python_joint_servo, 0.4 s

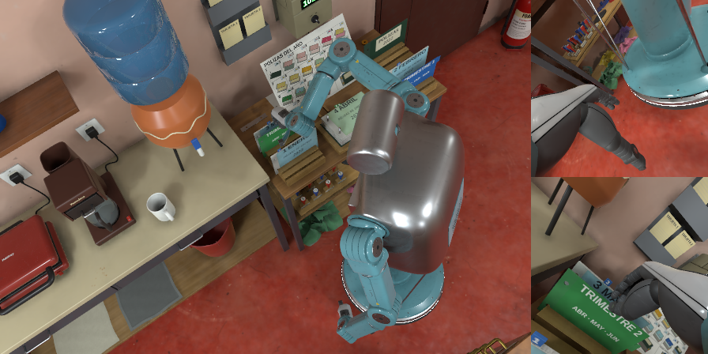R joints 109 31 -112 115 41 -98 120, 559 -190 925, 26 -16 -95, 80 -51 31, 6, tips 15 37 124, 21 57 125, 4 57 125. L joints -16 14 8 52 83 -39 -128, 104 322 407, -8 12 -99, -57 81 14, 96, tips 15 12 123, 21 -106 124, 4 -106 125. Torso joints 242. Base. Camera -28 645 2327, 33 -37 -87, -90 -41 -17
right.servo_j([1.904, 0.545, -1.955, 2.015, 0.715, -1.718, 2.103])
right.gripper.move(0.006)
right.move_thumb(0.015, 0.037, 0.124)
right.move_index(0.021, 0.057, 0.125)
right.move_middle(0.004, 0.057, 0.125)
left.servo_j([-0.286, 0.244, 0.146, 0.900, 1.450, -0.686, -2.234])
left.gripper.move(0.096)
left.move_thumb(0.015, 0.012, 0.123)
left.move_index(0.021, -0.106, 0.124)
left.move_middle(0.004, -0.106, 0.125)
torso.move(0.242)
base.move(0.000, 0.000, 0.000)

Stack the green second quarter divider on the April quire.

right.servo_j([1.869, 0.541, -1.971, 2.005, 0.680, -1.710, 2.122])
right.gripper.move(0.007)
right.move_thumb(0.015, 0.036, 0.124)
right.move_index(0.021, 0.057, 0.126)
right.move_middle(0.004, 0.058, 0.125)
left.servo_j([-0.285, 0.243, 0.146, 0.899, 1.451, -0.687, -2.235])
